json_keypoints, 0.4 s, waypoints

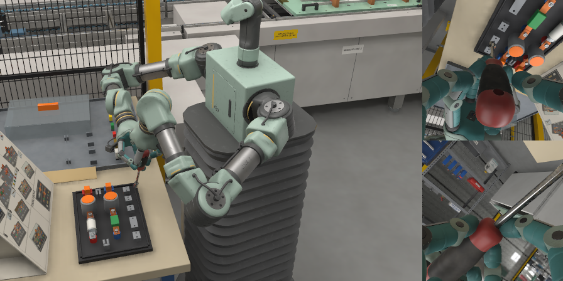R 403 60 1094, 0 90 -43, -97 -10 -23, 21, tips 0 -23 146, 14 7 144, -14 8 145. L 407 89 1152, 2 -44 -90, 67 67 -31, 43, tips 0 30 147, 26 -15 147, -26 -15 147. Base. Camera 777 1275 2027, -37 -75 -56, -90 43 3
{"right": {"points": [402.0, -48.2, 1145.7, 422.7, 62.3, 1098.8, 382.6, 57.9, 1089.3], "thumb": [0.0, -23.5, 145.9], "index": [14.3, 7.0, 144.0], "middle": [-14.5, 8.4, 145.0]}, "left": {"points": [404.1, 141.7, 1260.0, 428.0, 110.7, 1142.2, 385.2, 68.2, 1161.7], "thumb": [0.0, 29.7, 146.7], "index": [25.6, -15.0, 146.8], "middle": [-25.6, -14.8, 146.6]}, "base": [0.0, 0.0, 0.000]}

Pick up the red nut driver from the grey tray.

{"right": {"points": [401.8, -48.4, 1146.6, 415.1, 61.4, 1098.0, 389.6, 58.6, 1091.9], "thumb": [1.0, 3.5, 130.9], "index": [0.3, -11.0, 132.0], "middle": [-7.1, -8.3, 137.8]}, "left": {"points": [403.9, 138.6, 1253.8, 428.0, 107.7, 1136.0, 385.1, 65.0, 1155.6], "thumb": [0.0, 29.7, 146.8], "index": [25.9, -15.2, 146.9], "middle": [-25.9, -14.9, 146.7]}}
